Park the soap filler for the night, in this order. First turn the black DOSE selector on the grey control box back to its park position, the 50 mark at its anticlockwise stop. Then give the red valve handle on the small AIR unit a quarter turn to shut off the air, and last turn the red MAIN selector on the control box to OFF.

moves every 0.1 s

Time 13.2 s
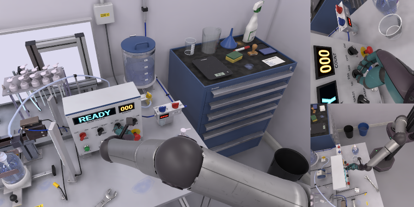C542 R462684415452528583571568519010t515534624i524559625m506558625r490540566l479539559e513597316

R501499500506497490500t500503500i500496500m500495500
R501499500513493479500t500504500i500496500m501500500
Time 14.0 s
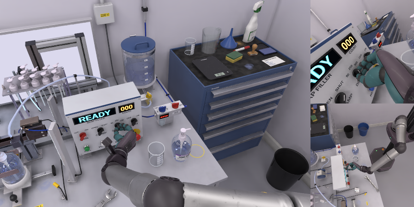C542 R462684415452528583583483554003t516536624i524557625m505553624r490540563l479540556e507618306

R500499498527485455500r500500497l501500498e498551478
R500500498526485456500i498492498l500500498
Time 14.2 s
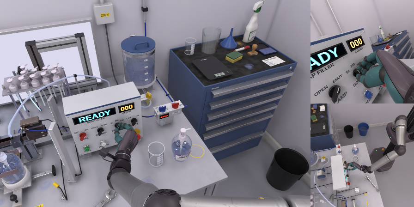C542 R462683416452528583569453555004t516536624i524557625m505553624r490540561l479540555e506626302

R500500498522487462500t500516494i498491497r500500497l500500498
R500500498517489471500
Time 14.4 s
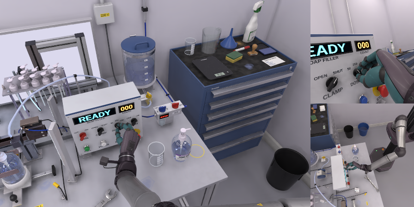C542 R462683415452528583552432552004t517536624i523557625m505553624r490540560l479540554e507633299

R500500498511493483500t499516495r500501497l500501498
hold
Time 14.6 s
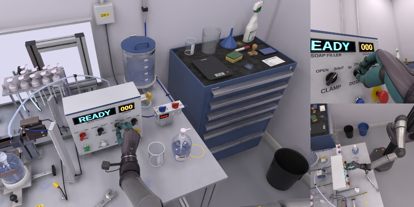C542 R462683415452527583543424549004t517536624i523557625m505554624r490541558l479540553e507637298

hold
Rt499515494m500492497r500501498l500501499
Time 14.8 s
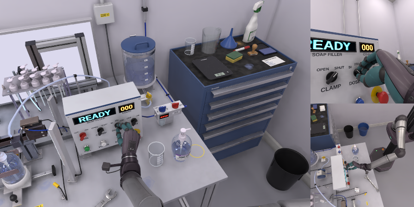C542 R462683415452527584542423549004t516537624i523557625m505554624r490542557l478541552e507638297

hold
R501499499500500500500
Rt498515494r499501499l500500499
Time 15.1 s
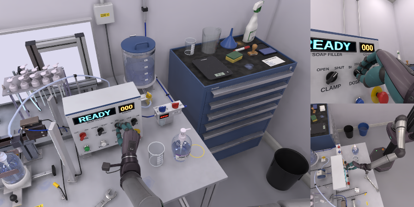C542 R462683415452527584541423548004t516536624i523557625m505554624r490542556l478542551e507638297

hold
hold
